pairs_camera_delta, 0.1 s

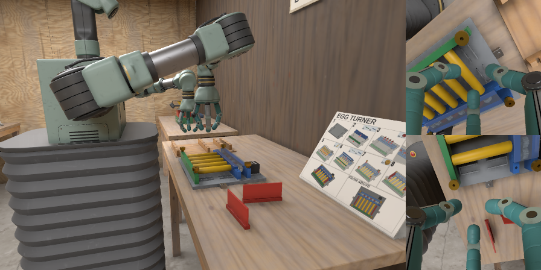R 18 -29 927, 3 98 21, 87 7 -48, 35, tips 0 -25 147, 22 13 146, -22 13 146. L -65 -29 1232, 3 98 20, -16 -20 97, 35, tips 0 26 147, 22 -13 146, -22 -13 146. Base. Camera 387, -2 -98 -21

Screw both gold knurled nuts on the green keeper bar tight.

R: position x=-35 y=+18 z=-6 rotation rx=-0.9 ry=-35.7 rz=-7.5 thumb thumb_x=+0 thumb_y=-1 thumb_z=+0 index index_x=+0 index_y=+0 index_z=+0 middle middle_x=+1 middle_y=+0 middle_z=+0 | L: position x=-29 y=+19 z=-3 rotation rx=-0.8 ry=-35.8 rz=-7.0 grip=+1 thumb thumb_x=+0 thumb_y=+0 thumb_z=+0 index index_x=+0 index_y=-1 index_z=+0 middle middle_x=+0 middle_y=+1 middle_z=+1 | base forward=+0 left=+0 turn_left=+0.0
